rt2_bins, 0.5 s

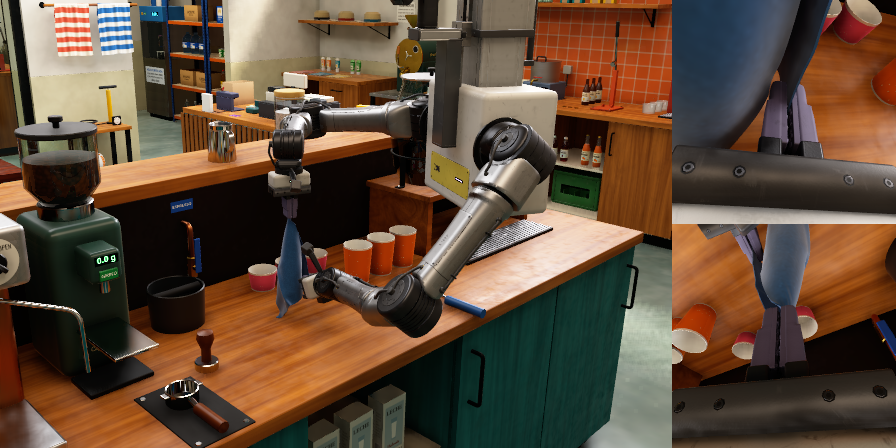R 429 -194 294, -1 -1 -100, 99 13 -1, 1. L 380 -196 96, 19 -93 -30, -96 -24 14, 2. Base. Camera 781 1463 815, -26 -91 -31, -96 27 1

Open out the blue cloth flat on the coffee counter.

0 128 128 128 128 128 128 255 133 129 128 128 128 128 254 128 128 128
